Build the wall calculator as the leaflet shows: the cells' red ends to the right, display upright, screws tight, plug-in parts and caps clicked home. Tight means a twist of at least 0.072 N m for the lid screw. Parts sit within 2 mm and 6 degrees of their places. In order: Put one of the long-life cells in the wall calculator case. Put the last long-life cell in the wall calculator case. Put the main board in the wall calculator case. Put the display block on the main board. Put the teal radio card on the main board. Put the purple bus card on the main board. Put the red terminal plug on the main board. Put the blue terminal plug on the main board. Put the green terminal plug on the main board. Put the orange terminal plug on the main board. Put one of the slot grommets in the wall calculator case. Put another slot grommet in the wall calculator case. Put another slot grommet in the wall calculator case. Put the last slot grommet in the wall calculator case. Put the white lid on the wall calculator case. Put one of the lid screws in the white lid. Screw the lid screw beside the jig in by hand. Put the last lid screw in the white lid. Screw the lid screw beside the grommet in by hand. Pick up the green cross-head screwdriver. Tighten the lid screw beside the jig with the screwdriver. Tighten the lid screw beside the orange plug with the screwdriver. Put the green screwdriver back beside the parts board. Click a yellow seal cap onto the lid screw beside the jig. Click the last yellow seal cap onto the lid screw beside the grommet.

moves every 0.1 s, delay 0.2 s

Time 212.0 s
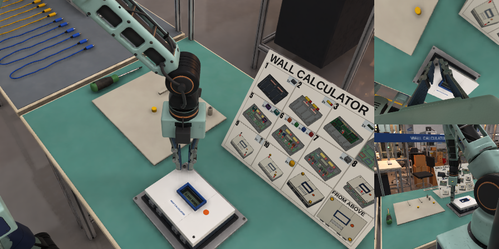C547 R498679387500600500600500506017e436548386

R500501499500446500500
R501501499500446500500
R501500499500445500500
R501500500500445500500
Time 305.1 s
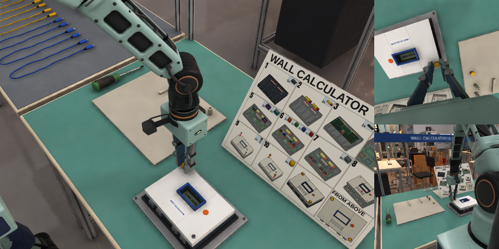C547 R498679387500600500436500577021e441544372

R499483517500501500500
R499486534500502500500
R499492546500503500500
R498497551500504500500
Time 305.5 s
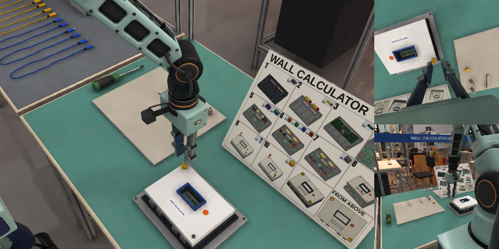C547 R498673392500600500437499577027e438542372

R498501552500504500500
R499504550500503500500
R498510543501502500500
R499515531501502500500
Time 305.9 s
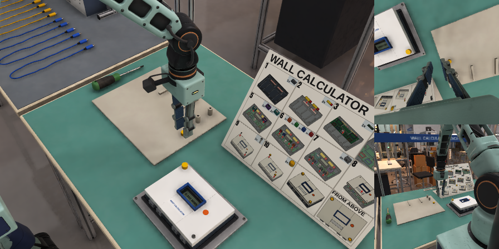C547 R497672414500600500441500581027e436546382

R500515517
R500512506
R500506500
hold
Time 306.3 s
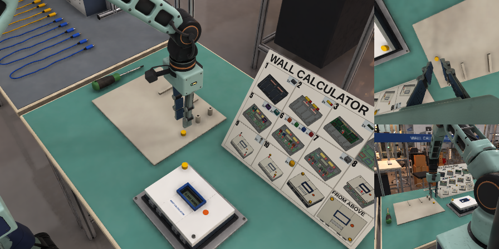C547 R497678425499600500443500582027e438553390

hold
hold
hold
R500507500
R500515500
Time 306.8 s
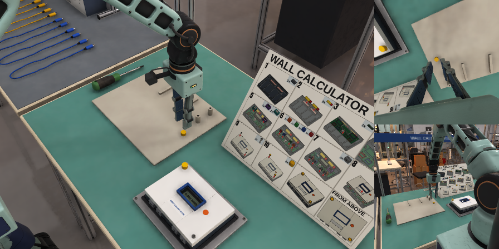C547 R497678425499600501443499582027e438553390

R500522500
R500523500
R500519500
R500511500
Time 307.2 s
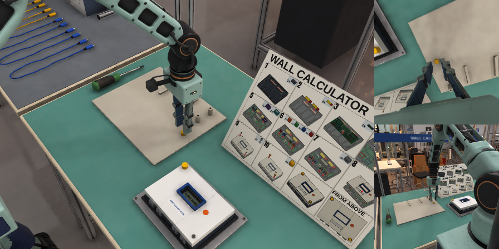C547 R497685425499600500443499582027e440556391

R500505500
hold
hold
R500499500500500500480
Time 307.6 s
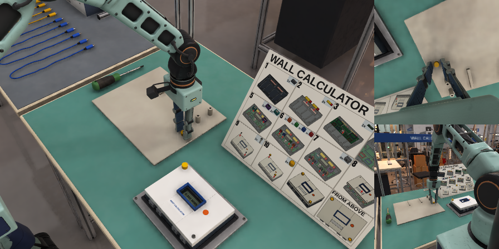C547 R497690425499600501443499582027e442559393

hold
hold
hold
hold
hold
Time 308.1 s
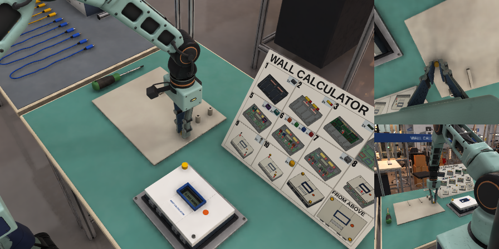C547 R497690425499600501443499582015e442559393

hold
hold
R500494500
R500485499
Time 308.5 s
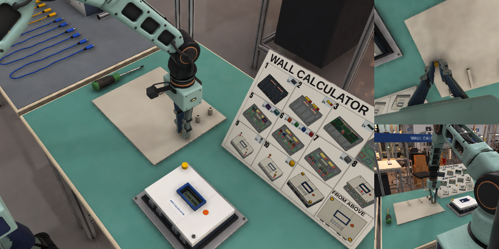C547 R497690425499600501443499582015e442559393

R501471496
R501462491499499500500
R502461480
R504465469500498501500
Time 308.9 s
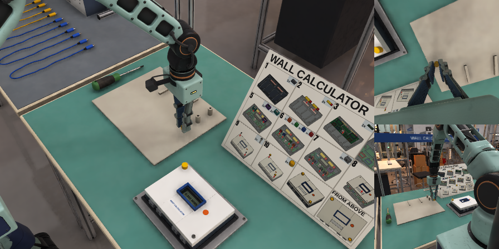C547 R497681424500600501443499582015e440555391

R506477458500498501500
R507489452
R507497450500499500500
R507499448500498500500
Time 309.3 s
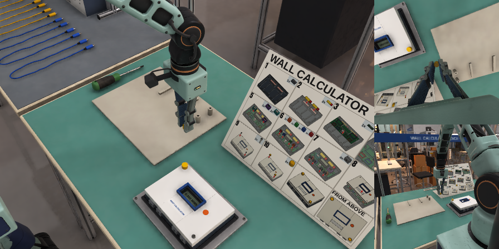C547 R499668409500600501441499580015e436545381

R507500447499498500500
R508500448
R507501449499499500500
R508500448500498500500
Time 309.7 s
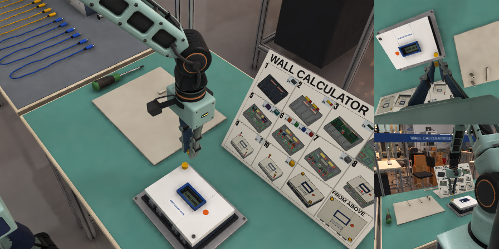C547 R503668387500600501439499579015e438541370

R507500448500498500500
R507500449e505500481
R506503449499499500500e506502482
R504506451499498500500e507503481
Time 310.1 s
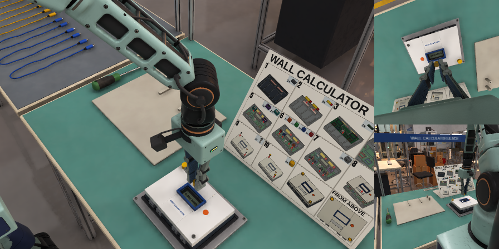C547 R506668364500600501437499578015e440539360

R500511458e508503482
R496514469e507504486
R495513482e505504493
R495510492e503503497
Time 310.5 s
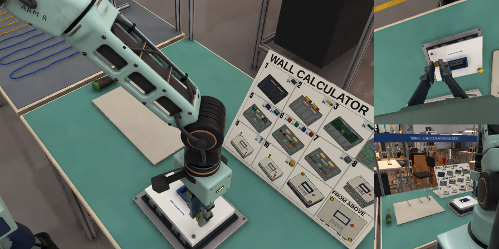C547 R507671344500600501435499576015e443541351

R498505498e502501500
Re501500501
R500500500
hold
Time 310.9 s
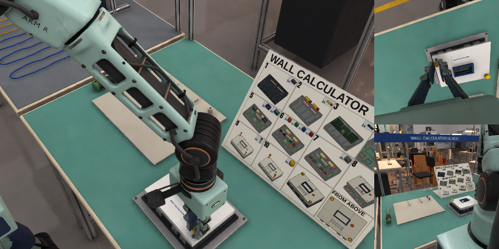C547 R505675341500600500435500576015e445542349

hold
R498503499
R496506497501500500500
R496508497
R497507497
R499507499
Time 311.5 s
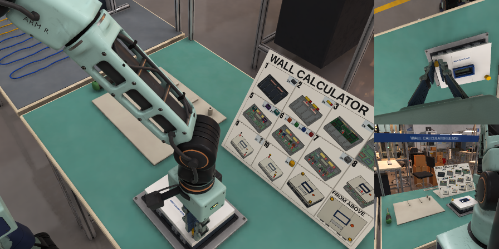C547 R505676341500600501435499576015e445542349

R500506500
R500505500
R500506500
hold
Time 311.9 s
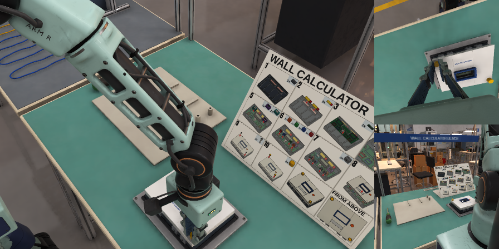C547 R504679340500600501436499576015e446543348

hold
hold
R500502500
R500498500
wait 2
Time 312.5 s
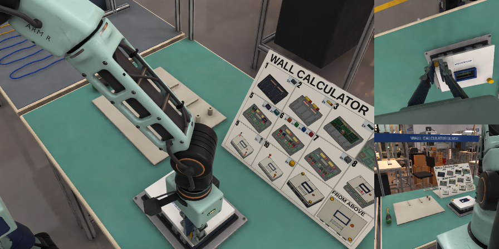C547 R504679340500600501436499576015e446543348

R500498500
hold
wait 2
R500502500
R500505500
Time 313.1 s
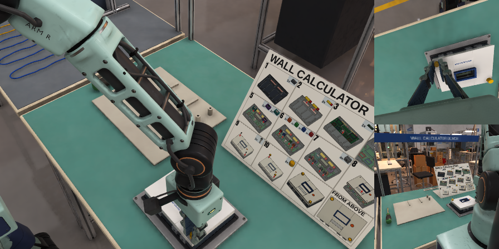C547 R504678340500600501435499576015e446543348

hold
hold
R500503500
R500501500500500500514
R500501500500500500506
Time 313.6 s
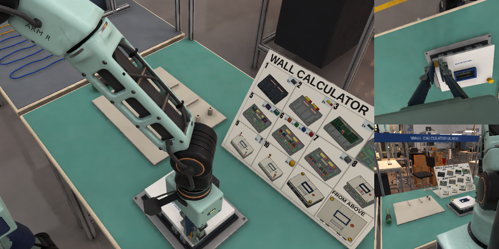C547 R504678340500600501436499576015e446543348

hold
hold
R499499500
R499494500
R500486500500500500539
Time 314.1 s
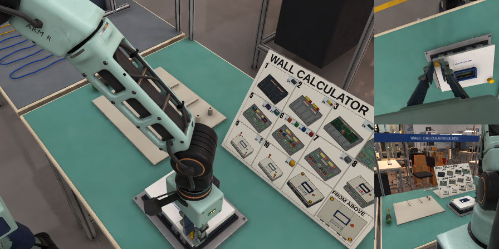C547 R504679340500600501436499576021e446543348

R500476500
R498467500
R490462500
R481462501
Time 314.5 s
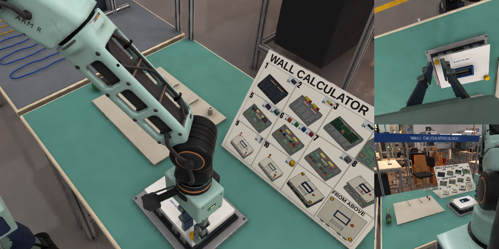C547 R504673340500600501435499576032e443540348

R472468501
R467476501
R469483501
R475488501
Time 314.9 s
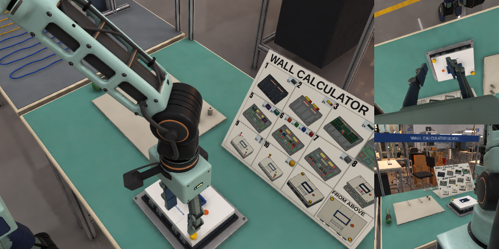C547 R496657340501600501435500576060e429530348

R483492501
R489495501
hold
R499500500
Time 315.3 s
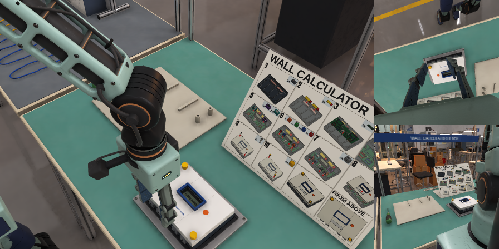C547 R485651340501600501435500576060e417525347

hold
hold
R504503500500500500467
R511507500
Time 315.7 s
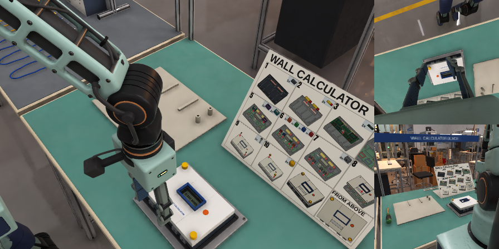C547 R484650340500600501435500576060e416525346

R521513499
R529519499
R534525499
R534527499
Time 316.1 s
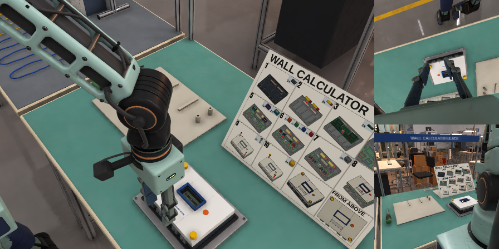C547 R489653340500600501436499576040e421527347

R525527498
R515525499
R507519500
R503512500
